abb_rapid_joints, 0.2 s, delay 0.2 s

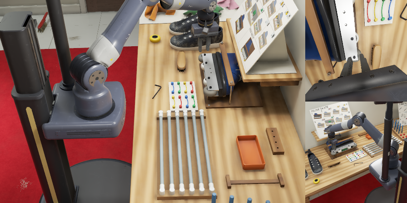R joints -37 55 56 0 70 115, 525 352 124, -1 0 -100, -98 -20 1, 24. Torso joints 464. Base. Camera 326 -1271 1144, -2 78 -63, 100 0 -4
MoveAbsJ [-36.9,54.9,56.0,0.4,69.6,115.4], vmax, fine, tool0;
g_MoveTo 24.4;
Set_torso [463.9];
Set_base [0.0,0.0,0.0];

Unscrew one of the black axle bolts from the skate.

MoveAbsJ [-37.6,58.2,53.2,0.1,69.1,140.1], vmax, fine, tool0;
